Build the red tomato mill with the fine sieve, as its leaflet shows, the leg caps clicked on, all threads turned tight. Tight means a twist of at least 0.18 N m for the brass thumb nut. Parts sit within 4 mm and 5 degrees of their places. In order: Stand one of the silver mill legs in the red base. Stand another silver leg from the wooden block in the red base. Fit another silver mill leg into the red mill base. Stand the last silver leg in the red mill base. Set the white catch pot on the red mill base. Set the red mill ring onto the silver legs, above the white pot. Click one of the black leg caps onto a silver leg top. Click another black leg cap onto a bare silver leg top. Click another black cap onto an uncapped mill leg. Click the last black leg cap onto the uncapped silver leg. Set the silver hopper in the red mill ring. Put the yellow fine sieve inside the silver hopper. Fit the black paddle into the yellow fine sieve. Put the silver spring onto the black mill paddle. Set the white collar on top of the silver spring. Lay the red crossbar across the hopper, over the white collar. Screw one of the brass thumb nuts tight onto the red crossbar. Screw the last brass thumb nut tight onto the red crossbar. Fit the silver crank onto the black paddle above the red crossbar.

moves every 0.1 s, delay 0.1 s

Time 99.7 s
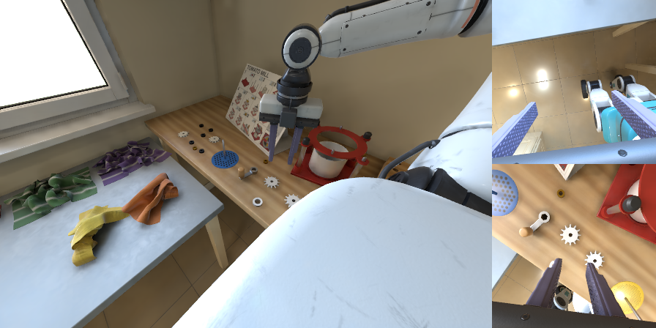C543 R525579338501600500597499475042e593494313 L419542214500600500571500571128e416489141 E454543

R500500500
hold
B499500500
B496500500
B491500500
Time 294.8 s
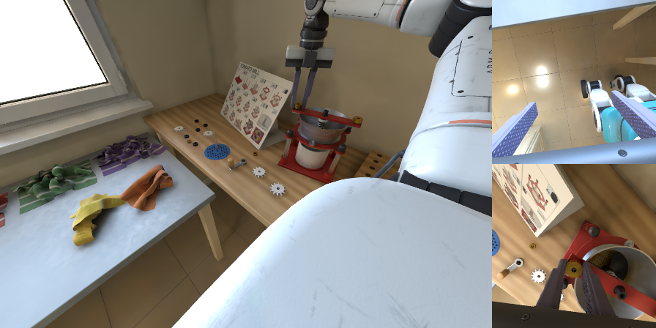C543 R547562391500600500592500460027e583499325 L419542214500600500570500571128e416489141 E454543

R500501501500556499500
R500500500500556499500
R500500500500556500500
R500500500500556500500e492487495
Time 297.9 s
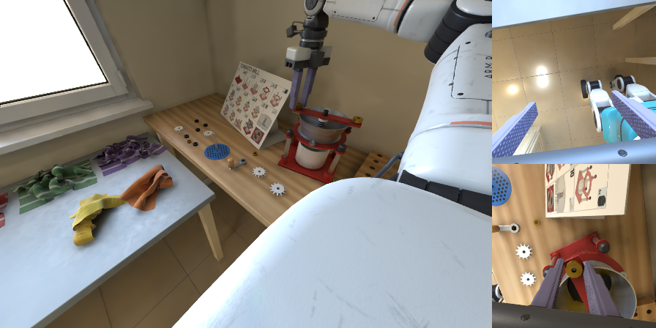C543 R547562391500600500581500559035e585505327 L419542214500600500571500571128e416489141 E454543

R500500499500444500500
R500500500500444500500
R500500500500444500500
R500500500500444500500
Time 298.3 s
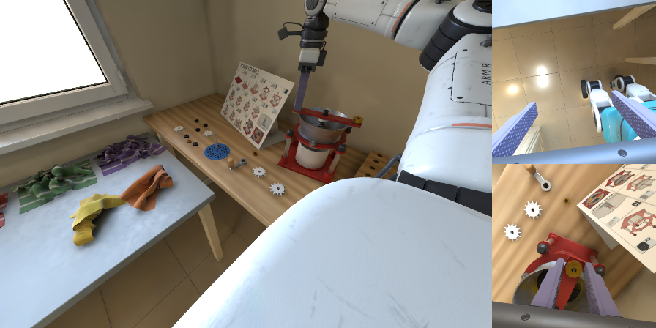C543 R547562391500600500509500600035e586508328 L419542214500600500571500571128e416489141 E454543

R500500500500444500500
R500500500500444500500
R500500500500444500500
R500501500500457500487
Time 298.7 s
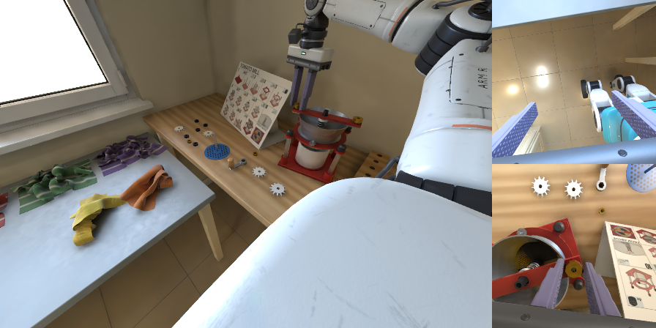C543 R547562391500600500430500572035e586510329 L419542214500600500571500571128e416489141 E454543

R500500500500480500500
hold
hold
hold
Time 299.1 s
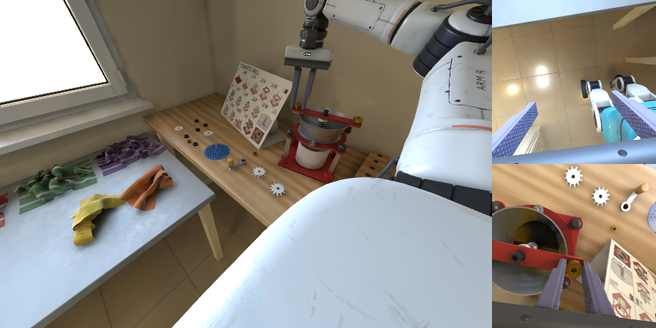C543 R547563391500600500413501549027e586510329 L419542214500600500571500571128e416489141 E454543

hold
R500500500500513500493
R500500500500535500504
R500500500501551500500
R500500500501556500500
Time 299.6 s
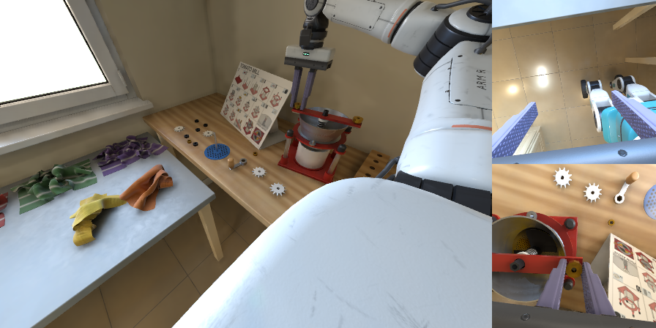C543 R547563391500600500435500576027e586510329 L419542214500600500571500571128e416489141 E454543

R500500500500556500500
R500500500500556500500e498492498
R500500500500556500500
R500500500500556500500
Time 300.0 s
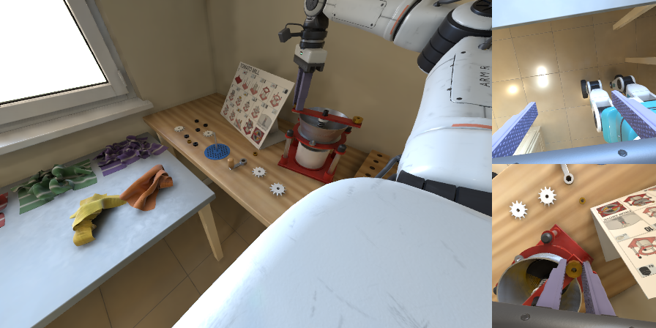C543 R547563391500600500516500599027e586507328 L419542214500600500571500571128e416489141 E454543

R500500500500556500500
R500500500500556500500
R500500500500556500500
R500500500500556500500
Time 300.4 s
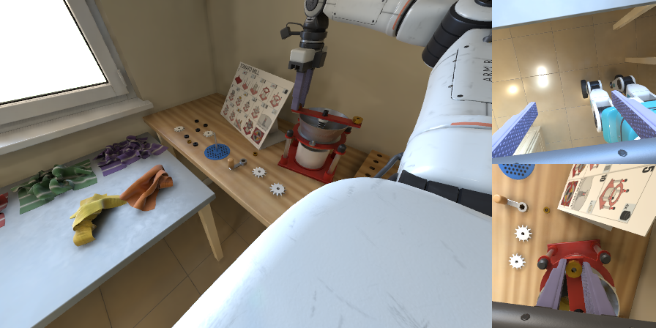C543 R547563391500600500585500553027e585505327 L419542214500600500571500571128e416489141 E454543

R500500500500556500500e496490497
R500500500500556500500
R500500500500556500500
R500500500500555500500
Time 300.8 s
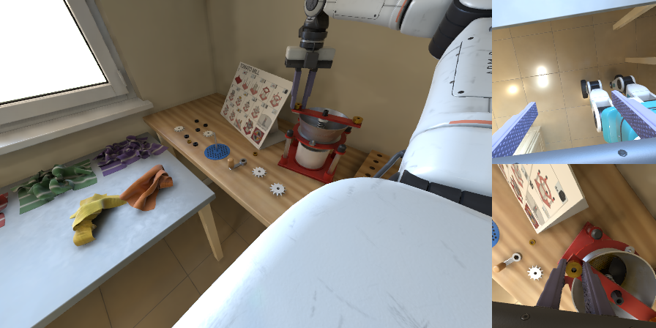C543 R547563391500600500595500470027e584501326 L419542214500600500571500571128e416489141 E454543

R500500500500555500500
R500500500500556499500
R500500500500556499500e492487496
R500500500500556500500
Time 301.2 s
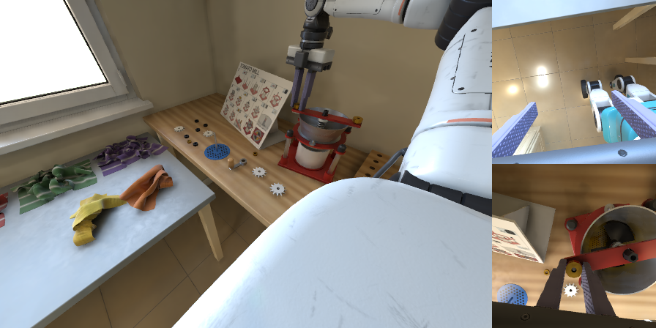C543 R547563391500600500541500409027e581496324 L419542214500600500571500571128e416489141 E454543

R500500500500556500500
R500500500500556500500e490488496
R500500500500543500500
R500500500500521500500
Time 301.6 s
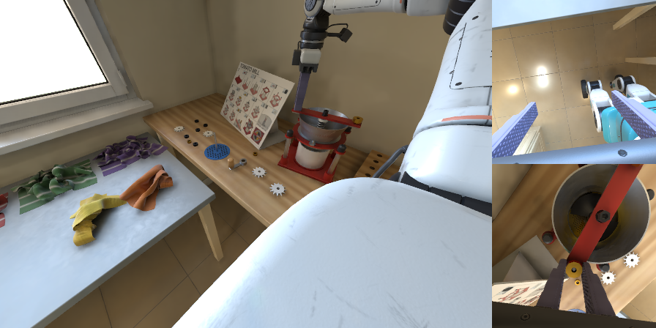C543 R547563391500600500460500408027e578492323 L419542214500600500570500571128e416489141 E454543

hold
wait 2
R500500500500499500510
R500500500500500500508
R500500500500500500500
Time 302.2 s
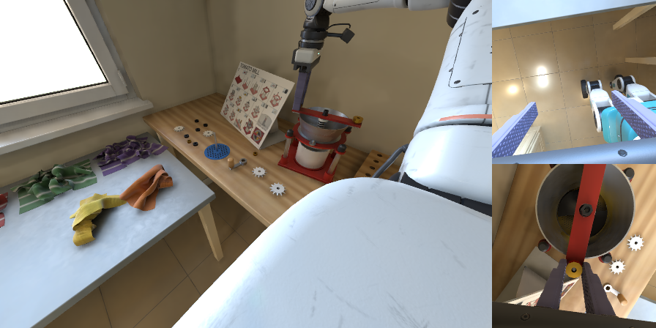C543 R547563391500600500451500413027e578491323 L419542214500600500571500571128e416489141 E454543

hold
hold
hold
R500500500500487500500
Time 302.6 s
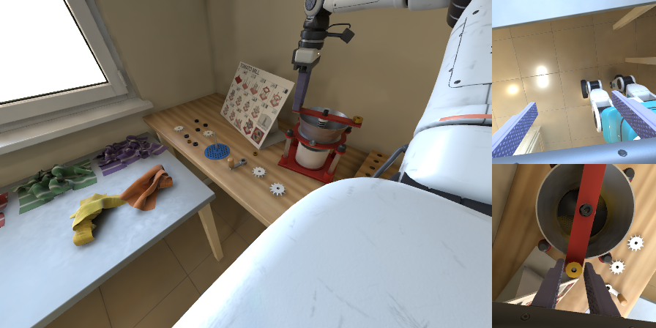C543 R547563391500600500451500413035e578491323 L419542214500600500571500571128e416489141 E454543

R500500500500464500500
R500500500500449500500
R500500500500445500500
R500500500500444500500e505508503
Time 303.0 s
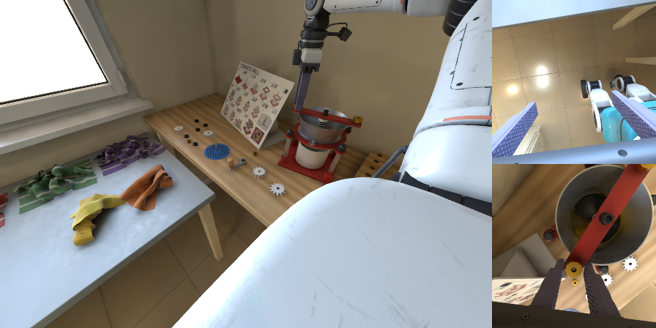C543 R547563391500600500506500400035e581496324 L419542214500600500571500571128e416489141 E454543

R500500500500444500500
R500500500500444500500
R500501500500444500500
R500501500500445499500
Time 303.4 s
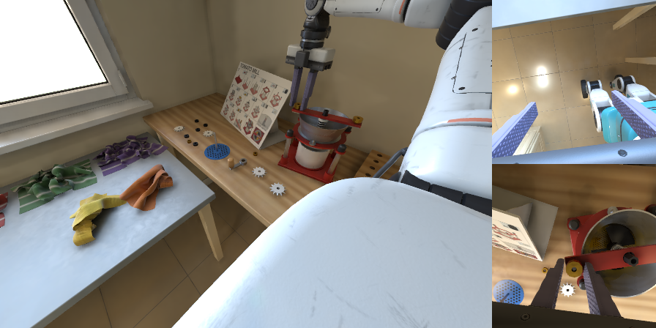C543 R547562391500600500579500439035e584500325 L419542214500600500571500571128e416489141 E454543

R500500500500445499500
R500500500500444500500
R500500500500444500500
R500500500499444500500
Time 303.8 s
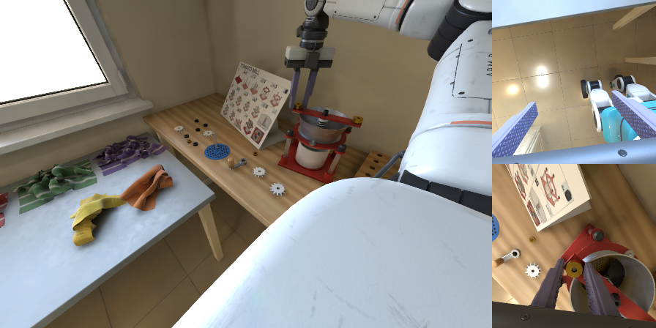C543 R547563391500600500598500520035e585505327 L419542214500600500571500571128e416489141 E454543

R500500500499444500500
R500500500500444500500
R500500500501444500500
R500500500500444500500
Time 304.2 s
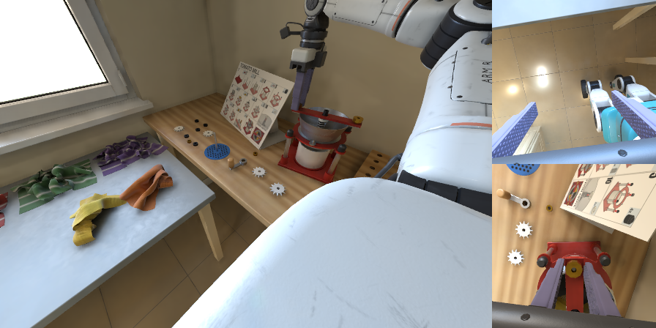C543 R547562391500600500549500587035e586507328 L419542214500600500571500571128e416489141 E454543

R500500500500444500500
R500500500500444500500
R500500500500444500500
R500500500500445500500
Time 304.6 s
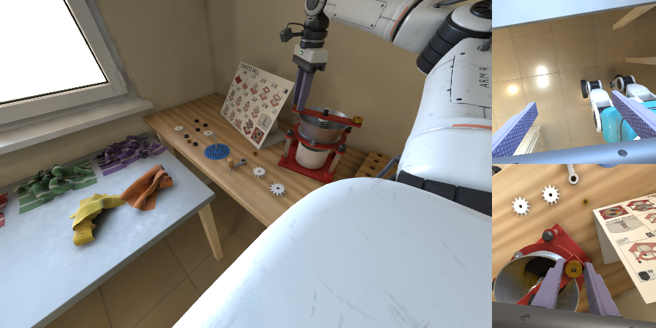C543 R547563391500600500466500594035e586509329 L419542214500600500571500571128e416489141 E454543

R500500500500445500500
R500500500500457500491
R500500500500479500500
hold
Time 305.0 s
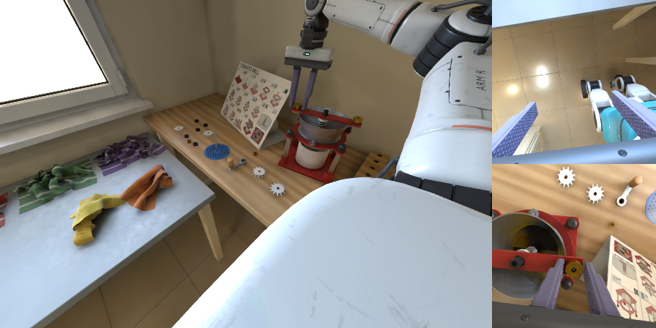C543 R547563391500600500414500550035e586511329 L419542214500600500571500571128e416489141 E454543

hold
hold
R500500500500500500491
hold
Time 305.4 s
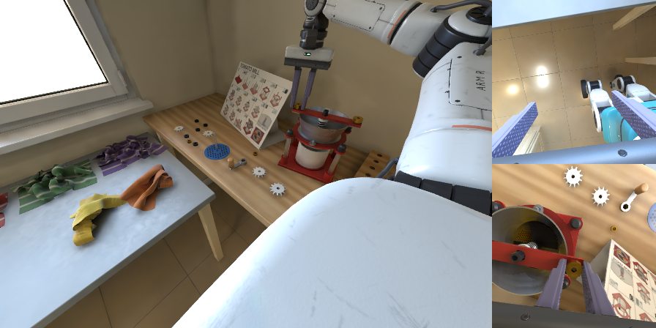C543 R547563391500600500413500549027e586511329 L419542214500600500571500571128e416489141 E454543

hold
R500500500501513500500
R500500500501535500500
R500500500500550500500
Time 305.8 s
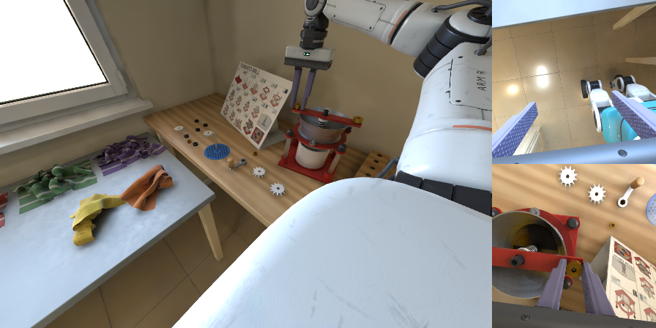C543 R547563391500600500428500569027e586510329 L419542214500600500571500571128e416489141 E454543

R500500501500554500500
R500500500500555500500e498492498
R500500500500555500500
R500500500500555500500
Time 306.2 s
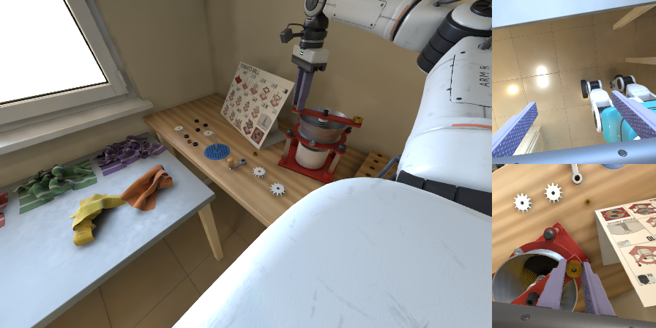C543 R547563391500600500502500600027e586508328 L419542214500600500571500571128e416489141 E454543

R500500500500555500500
R500500500500555500500
R500500500500555500500
R500500500500555500500
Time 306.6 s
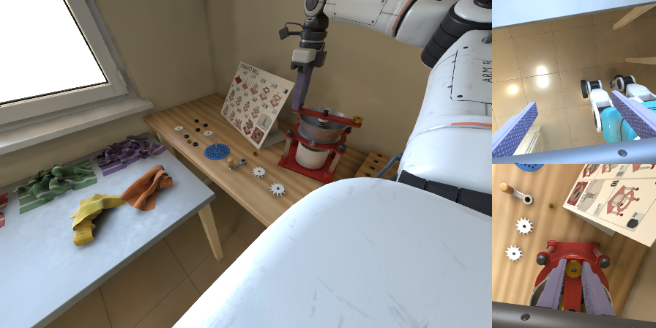C543 R547563391500600500576500565027e585505327 L419542214500600500571500571128e416489141 E454543

R500500500500555500500
R500500500500555500500
R500500500500555500500e497490496
R500500500500543499500
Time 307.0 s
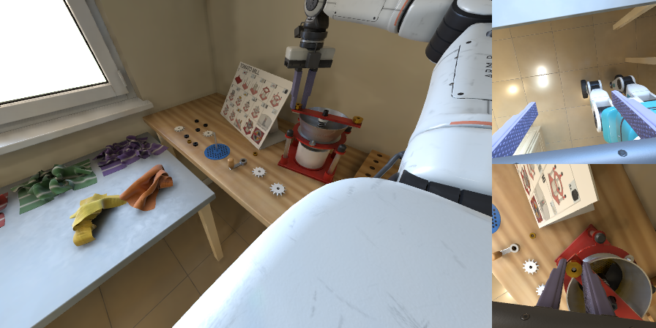C543 R547563391500600500599500486027e584502326 L419542214500600500571500571128e416489141 E454543

R500500500500520499500
R500500500500505500500
hold
hold
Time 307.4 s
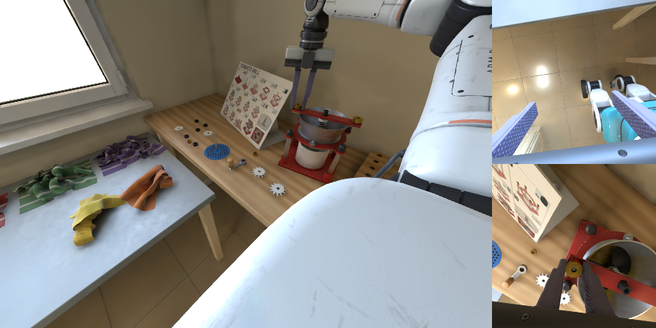C543 R547563391500600500595500468027e583501326 L419542214500600500571500571128e416489141 E454543

R500500500500508500500
R500500500500516500500
R500500500500519500500
R500500500500519500500
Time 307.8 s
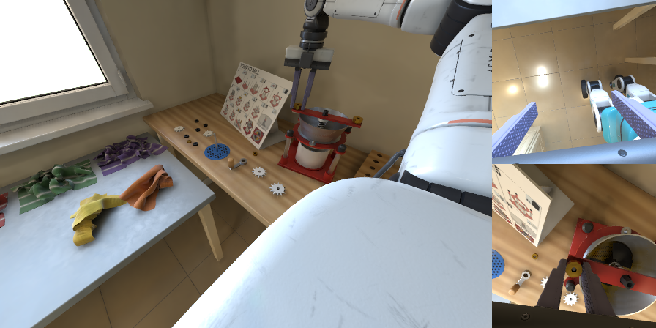C543 R547563391500600500587500450027e583501326 L419542214500600500571500571128e416489141 E454543

R500500500500519500500
R500500500500519500500
R499500500500519500500
R500500500500519500500
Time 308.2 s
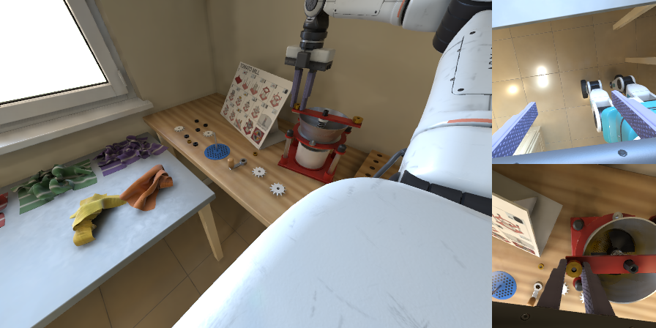C543 R547563391500600500569500427025e583499325 L419542214500600500571500571128e416489141 E454543

R500500500500519500500
R500500500500519500500
R500500500500519500500
R500500500500520500500
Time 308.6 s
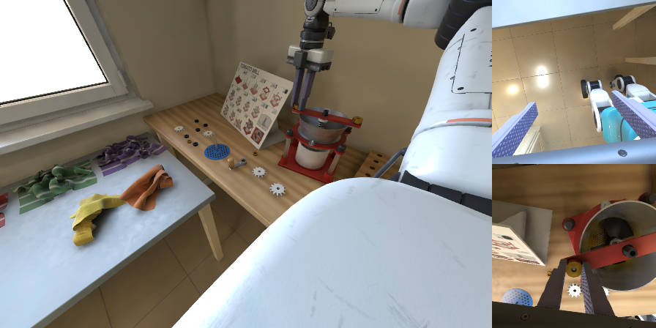C543 R547563391500600500546500411025e582498325 L419542214500600500571500571128e416489141 E454543

R499500500500521500500
R500500500500520500500
R500500500500493500500
hold
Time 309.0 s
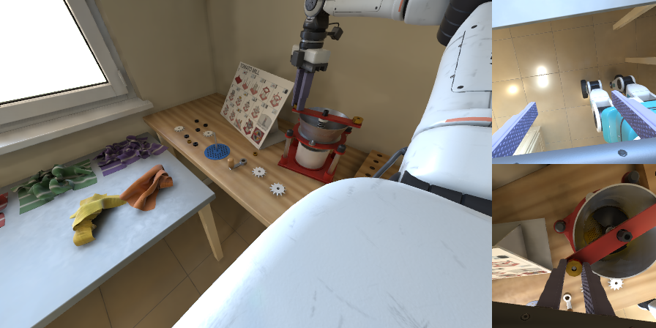C543 R547563391500600500534500406026e582498325 L419542214500600500571500571128e416489141 E454543

hold
hold
hold
R501500500500504500500
R501500500500507500500
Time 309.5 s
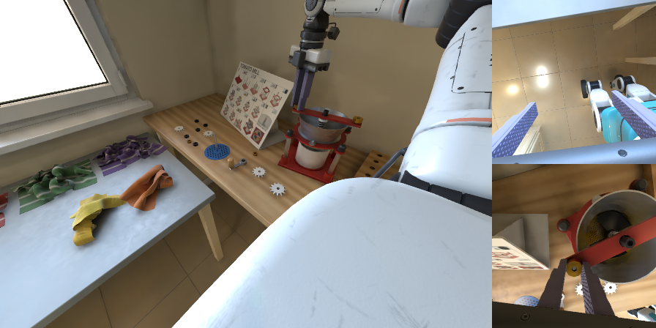C543 R547563391500600500537500407025e582498325 L419542214500600500571500571128e416489141 E454543

R500500500500506500500
hold
hold
R500500500500502500521
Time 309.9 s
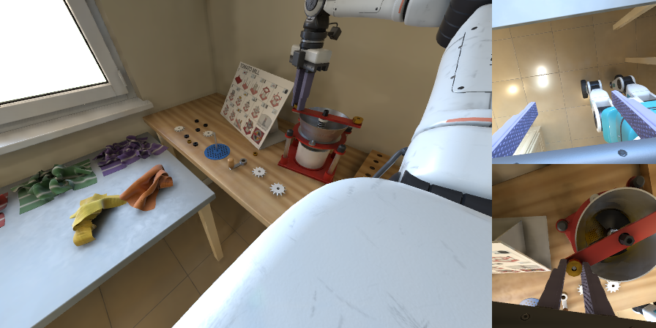C543 R547563391500600500532500405026e582498325 L419542214500600500571500571128e416489141 E454543

hold
hold
hold
hold
hold
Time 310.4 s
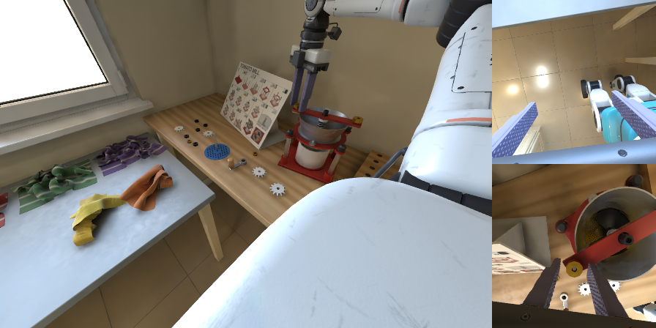C543 R547563391500600500531500405047e582498325 L419542214500600500571500571128e416489141 E454543

R500498500
R499486500
R494477498500501500500
R479491493500504500500
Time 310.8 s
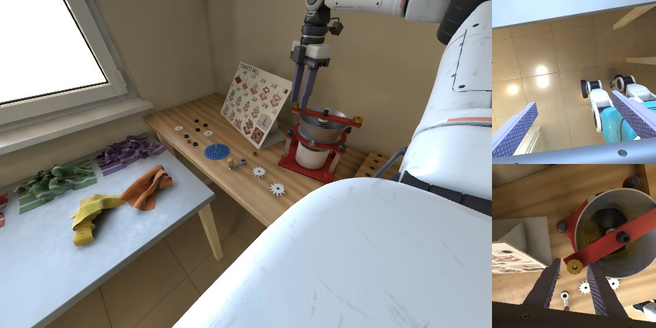C543 R546557391500600500530500405047e580496324 L419542214500600500571500571128e416489140 E454543

R465513490500506500500
R458528488500507499500
R456534487500507500500
R456536487500507501500e479497508
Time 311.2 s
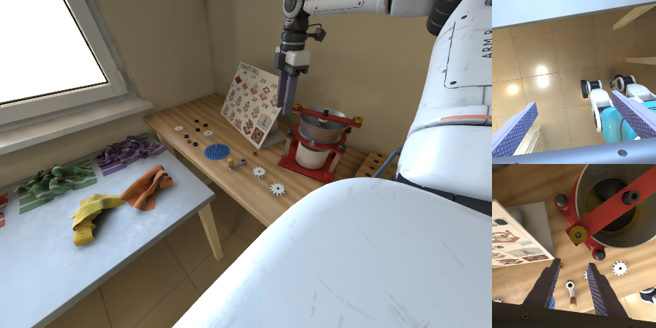C543 R529567386501600500521500402047e574494326 L419542214500600500571500571128e416489140 E454543

R457536487500506501497
R457536487500506501500
R457537487500506501500e473507512
R461535489501506501500e476511513
